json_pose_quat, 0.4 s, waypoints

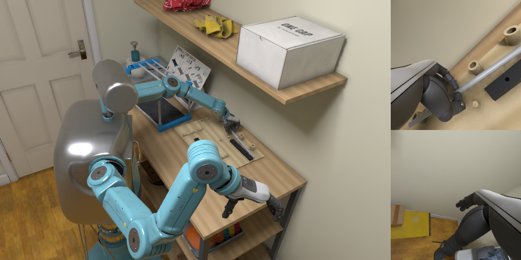R 438 -514 512, 9 -1 -100, 98 -17 9, 96, tips 15 -12 123, 21 106 124, 4 106 125. L 677 387 29, 0 0 -100, -93 -37 0, 1, tips 18 -34 107, 20 -56 109, 6 -44 63. Base. Camera 215 -935 1122, 14 77 -62, 99 -16 4
{"right": {"position": [0.438, -0.514, 0.512], "rotation": [0.032, 0.764, 0.644, 0.029], "gripper": 0.096, "thumb": [0.015, -0.012, 0.123], "index": [0.021, 0.106, 0.124], "middle": [0.004, 0.106, 0.125]}, "left": {"position": [0.677, 0.387, 0.029], "rotation": [0.001, -0.828, 0.561, 0.001], "gripper": 0.001, "thumb": [0.018, -0.034, 0.107], "index": [0.020, -0.056, 0.109], "middle": [0.006, -0.044, 0.063]}, "base": [0.000, 0.000, 0.000]}

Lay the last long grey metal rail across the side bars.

{"left": {"position": [0.650, 0.400, 0.165], "rotation": [-0.004, -0.834, 0.552, -0.006], "gripper": 0.000, "thumb": [0.018, -0.043, 0.102], "index": [0.021, -0.047, 0.104], "middle": [0.006, -0.045, 0.063]}}
